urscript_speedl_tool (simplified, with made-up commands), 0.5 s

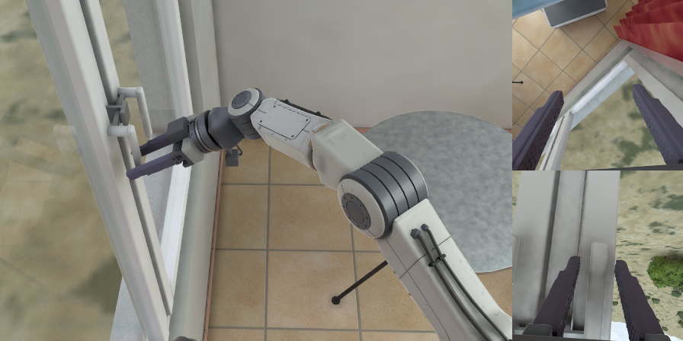R -230 817 725, -86 50 3, -3 0 -100, 40. L -50 600 125, 0 100 0, -67 0 -74, 80. Camera 2082, -2 76 65, 100 2 0

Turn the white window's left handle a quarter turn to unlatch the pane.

right: speedl(in_tool([-0.001, 0.003, 0.003, -0.02, 0.00, 0.02]), a=5)
right: rq_move(255)
left: speedl(in_tool([0.000, 0.000, 0.000, 0.00, 0.00, 0.00]), a=5)
left: rq_move(0)
